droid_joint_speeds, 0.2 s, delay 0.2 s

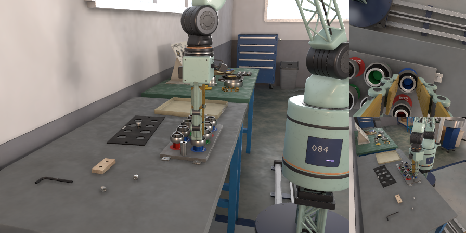R joints 44 29 123 0 28 41, 478 -424 879, 0 0 -100, 100 9 0, 41. Torso joints 37. Base. Camera 1432 -188 1218, -91 -30 -29, -31 95 -1

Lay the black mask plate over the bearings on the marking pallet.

[0.03, -0.07, -0.03, 0.00, 0.09, -0.03, 0.76, 0.000, 0.000, 0.000, 0.00]
